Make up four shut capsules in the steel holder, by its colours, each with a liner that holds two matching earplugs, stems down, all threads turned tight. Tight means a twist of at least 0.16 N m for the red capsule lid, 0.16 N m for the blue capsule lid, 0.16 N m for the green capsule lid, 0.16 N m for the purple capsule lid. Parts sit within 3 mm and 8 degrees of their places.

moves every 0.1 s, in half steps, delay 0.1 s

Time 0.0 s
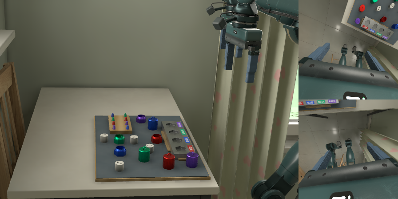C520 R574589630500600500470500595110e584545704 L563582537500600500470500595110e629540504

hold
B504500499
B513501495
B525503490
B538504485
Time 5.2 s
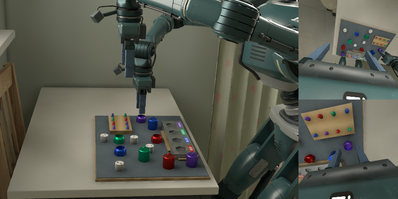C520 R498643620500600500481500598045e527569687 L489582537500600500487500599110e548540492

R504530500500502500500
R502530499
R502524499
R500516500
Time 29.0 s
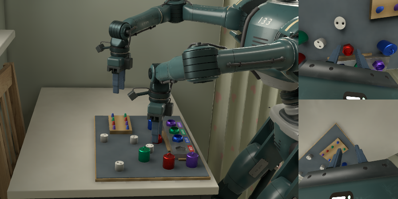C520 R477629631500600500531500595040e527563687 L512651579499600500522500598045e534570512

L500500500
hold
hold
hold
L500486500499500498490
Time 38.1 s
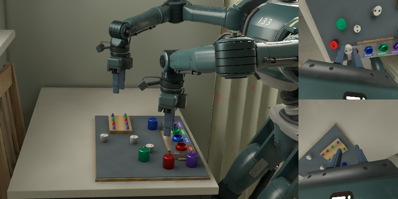C520 R477629631500600500531500595040e527564687 L524635553499600500532500595023e547559486

L536522524502518499500
L516512509
hold
L500500500
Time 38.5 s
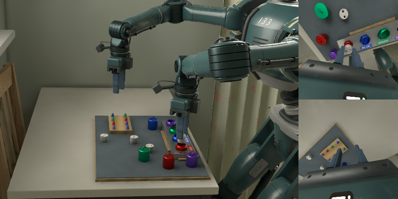C520 R477629631500600500531500595040e527564687 L530638558500600500542500591023e546561488

hold
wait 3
L500502500500502500500
L500506500
L500510500
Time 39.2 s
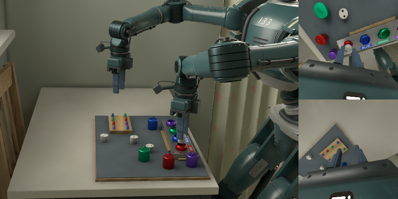C520 R477629631500600500531500595040e527564687 L530639558500600500543500590023e546561488

L500510500
L500508500
L500506500
L500508500
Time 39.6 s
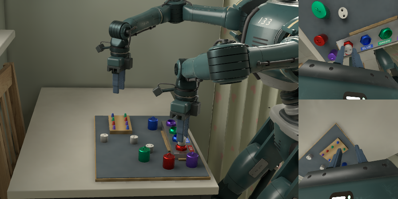C520 R477629631500600500531500595040e527564687 L530641558500600500543500590023e546562488

L500510500
L500510500
L500510500
L500510500
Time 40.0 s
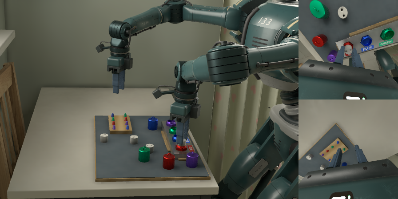C520 R477629631500600500531500595040e527564687 L530643558500600500543500590023e546563488

L500510500500502500500
L500508500
hold
hold
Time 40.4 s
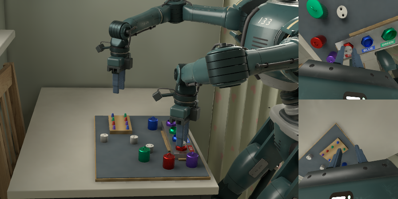C520 R477629631500600500531500595040e527564687 L530644558500600500544500590023e546564489

L500502500500500500510
L500502500500500500508
hold
hold
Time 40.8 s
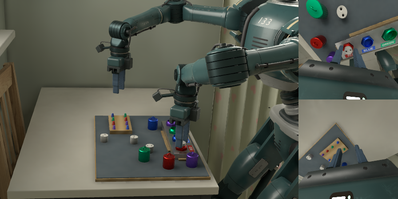C520 R477629631500600500531500595040e527564687 L530645558500600500544500590031e545565489

L500496500
L500486500
L497476499
L485474501500498500500
L470478503500494500505e495480507
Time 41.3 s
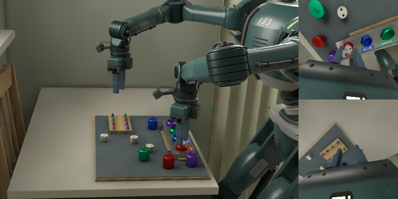C520 R477629631500600500531500595040e527564687 L530641558500600500544500590031e546562488

L441488505499490498500
L419500506499486498500
L411516508500486500500
L419526506499488503500
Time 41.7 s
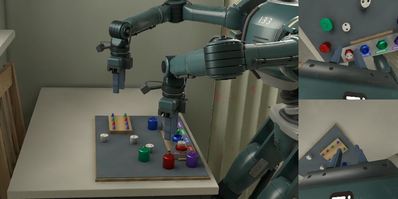C520 R477629631500600500531500595040e527563687 L517640559501600500536500593036e542562493

L443526504499490503500
L468520504
L488512502500498500500
hold
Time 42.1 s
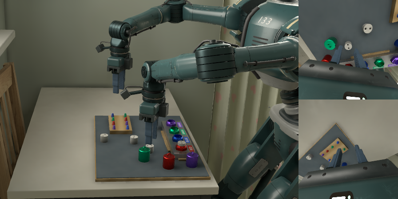C520 R477629631500600500531500595040e527563687 L507644560500600500531500595036e540565498

hold
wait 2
L500504500
L500508500
L500516500
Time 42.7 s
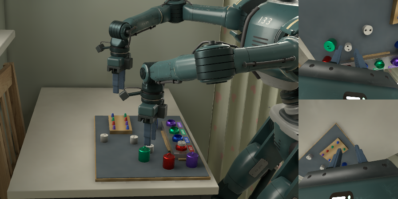C520 R477629631500600500531500595040e527563687 L506645560500600500531500595036e540566498

L500520500
L500518500
L500512500
hold
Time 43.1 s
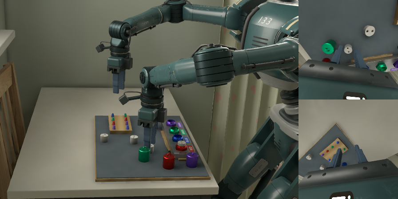C520 R477629631500600500531500595040e527563687 L506648560500600500531500595036e540567498

hold
L500500500501500502479
hold
L500500500500500500500
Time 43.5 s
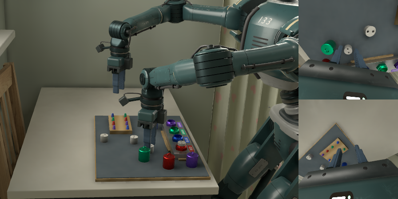C520 R477629631500600500531500595040e527563687 L506649560500600500531500595035e540568498

hold
hold
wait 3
L503486501500498500500
L504468503500492500500
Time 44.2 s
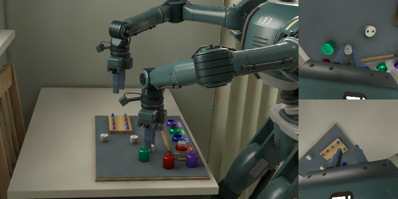C520 R477629631500600500531500595040e527563687 L506649560500600500531500595023e540567498

L511448508500474500500
L522440511500456500500
L533452518500434500500
L540474524499420498500e497480506
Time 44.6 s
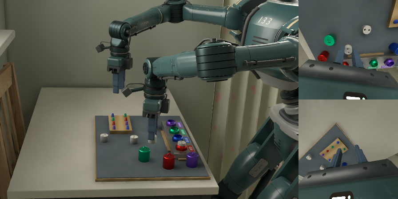C520 R477629631500600500531500595040e527563687 L510638561499600500508500600023e541562496

L542492527501412497500e496486509
L544498526502408499500e497496506
L547500527500406500500e496506509
L542498527500408500500e493504513
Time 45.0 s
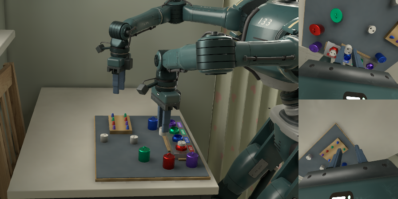C520 R478630632500600500531500595040e527564687 L517637566500600500455500589023e540561498

L541506525499414498500e492506511
L538506523502422499500e494504515
L529512516500444500500
L517512511500464500500
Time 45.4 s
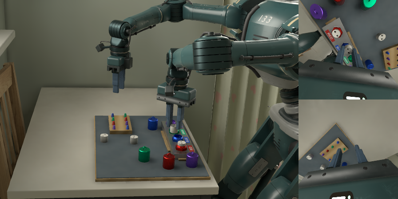C520 R477629631500600500531500595040e527563687 L526637571500600500412500547023e538561501

L506504506500482500500
hold
hold
hold
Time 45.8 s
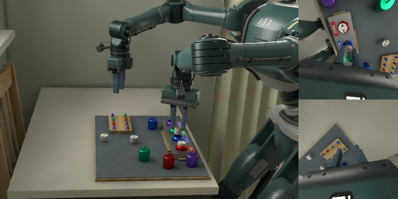C520 R477629631500600500531500595040e528564687 L528639573500600500405500532023e538562502

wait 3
L502502499500498500500
L502506499500496500500
L502508499
L500510500
L500508500
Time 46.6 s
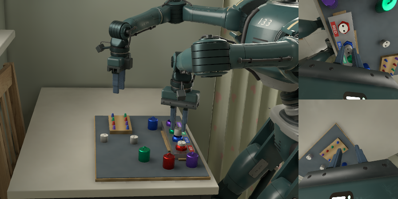C520 R477629631500600500531500595040e527564687 L528640573500600500405500530023e538563502

L500508500
L500508500
L500510500
L500510500
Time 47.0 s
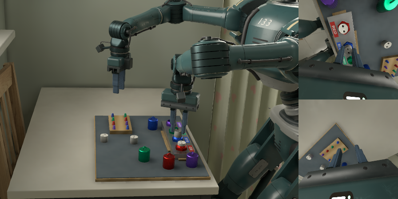C520 R477629631500600500531500595040e527564687 L528641573500600500405500530023e538564502

L500510500
L501510502
L501510502
L500508500
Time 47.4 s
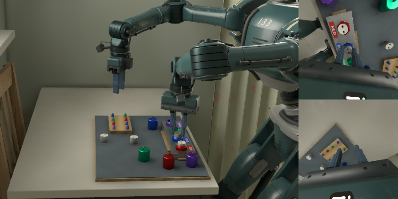C520 R477629631500600500531500595040e527564687 L529644573500600500405500530023e538566502

hold
hold
L500502500500500500510
L500502500500500500508
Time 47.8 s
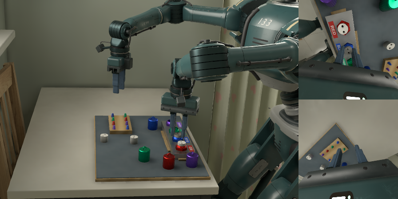C520 R477629631500600500531500595040e527564687 L529644573500600500405500530023e538566502

hold
hold
L500498500
L500486500
L497474499
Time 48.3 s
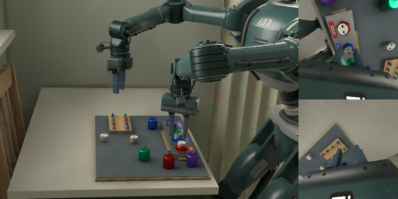C520 R477629631500600500531500595040e527564687 L529645573500600500405500530033e538566502

L487470501
L471474502500500500505
L443484504
L420494503
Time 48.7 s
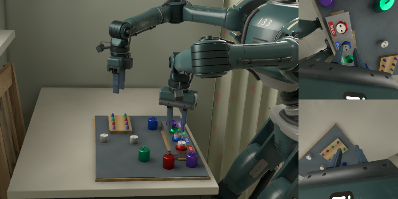C520 R477629631500600500531500595040e527564687 L526639573500600500405500530035e538563502

L402502504
L395506505
L403518505500502500500
L418528504
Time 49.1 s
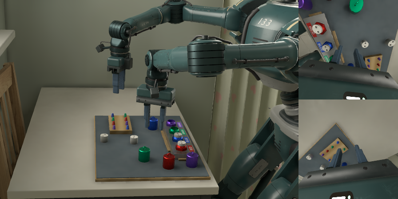C520 R477629631500600500531500595040e527564687 L504639574500600500405500530036e535566510

L446530502
L470524503
L488514502
hold
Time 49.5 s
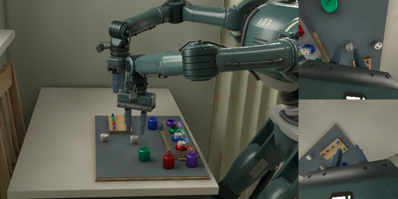C520 R477629631500600500531500595040e527564687 L495644574501600500405501531036e534569514

hold
hold
hold
L500502500
L500508500
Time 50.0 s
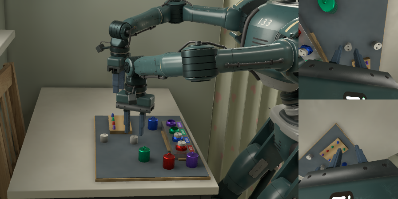C520 R477629631500600500531500595040e527564687 L494645574500600500405500531036e534570514

L500516500
L502520499
L502516499
L500510500
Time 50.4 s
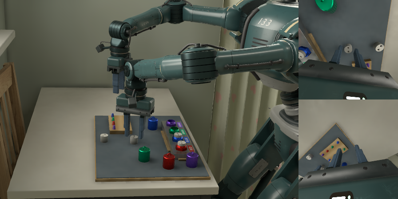C520 R477629631500600500531500595040e527564687 L494648574500600500405500531036e534571515

L498506501
hold
hold
L501500497500500500479
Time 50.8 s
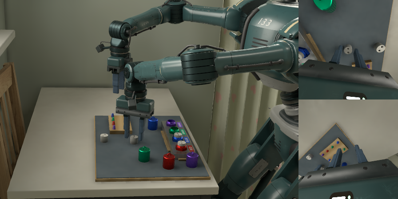C520 R477629631500600500531500595040e527564687 L494649574500600500405500531036e534572515

hold
L500500500
hold
hold
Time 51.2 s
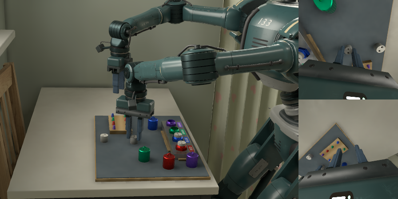C520 R477629631500600500531500595040e527564687 L494649574500600500405500531023e534572515

hold
L500486500
L503468501
L517446507501498502500
L535438515500494500500
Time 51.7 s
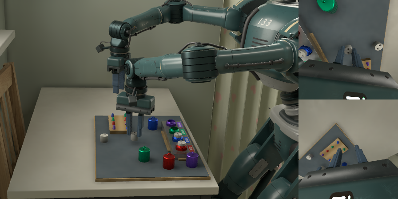C520 R477629631500600500531500595040e527564687 L495643575500600500405500530023e534569513

L560452526500490500500e500464491
L578476535499488498500e500476500
Re498498501 L592492539499486498500e498484505
L592498539500486500500
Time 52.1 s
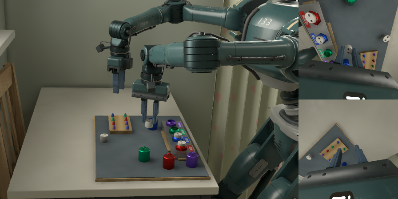C520 R477629631500600500531500595040e527564687 L508636580500600500403500524023e534564512

L585504535500486500500
L571506530502488499500
L548510521501492497500
L525510512
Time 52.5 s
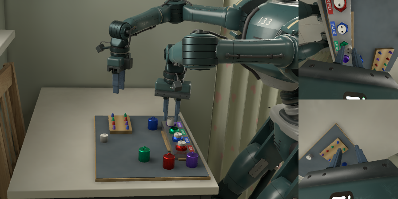C520 R477629631500600500531500595040e527564687 L524637587499600500401499515023e533563515

L510508506
hold
hold
hold
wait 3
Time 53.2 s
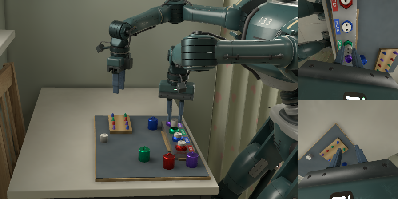C520 R477629631500600500531500595040e527564687 L526638588500600500401500514023e533564516

L502502499500498500500
L502506499
L502510499500498500500
L500510500500498500500
L500508500
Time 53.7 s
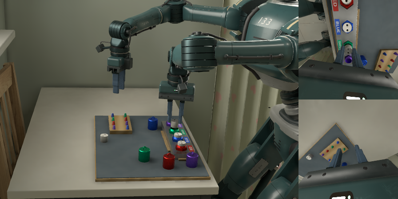C520 R477629631500600500531500595040e527564687 L527640588500600500401500512023e533565516

L500508500
L500508500
L500510500
L500510500
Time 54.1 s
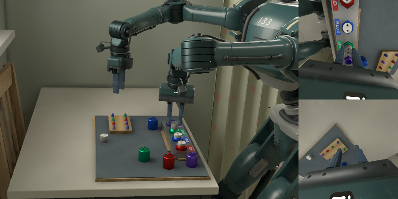C520 R477629631500600500531500595040e527564687 L526642588500600500401500512023e533566517

L500510500
L500510500
L500510500
L500508500
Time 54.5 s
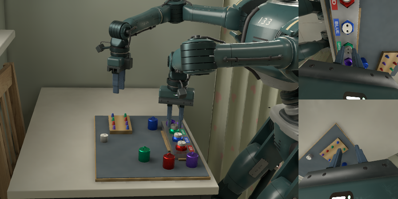C520 R477629631500600500531500595040e527564687 L526643588500600500401500512023e533567517

hold
hold
L500502500500500500510
L500502500500500500508
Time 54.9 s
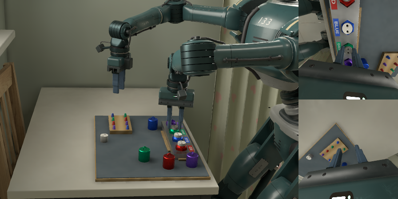C520 R477629631500600500531500595040e527564687 L526644588500600500401500512023e533567517

hold
hold
L500496500
L500484500
L495468496500502500500
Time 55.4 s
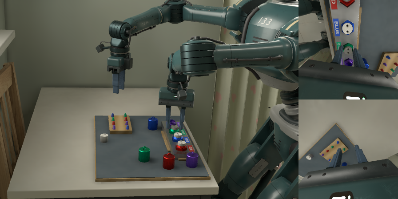C520 R477629631500600500531500595040e527564687 L527644588500600500401500512031e533567517

L488446482500506500500
R499500498 L478432464500514500500
R498504488 L463442441500524500500
R496508472500500500496 L450464420500532500500
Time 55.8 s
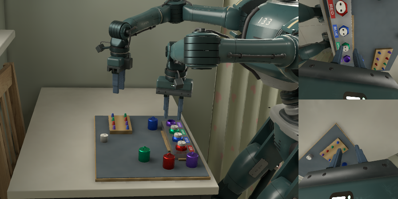C520 R477629631500600500531500595040e527564687 L523633583500600500402500519031e534561512

R492516448 L442484406500536500500
R489522426 L441496405500536500500
R488526408 L440502403498538501500
R486526400 L440502403498538501500
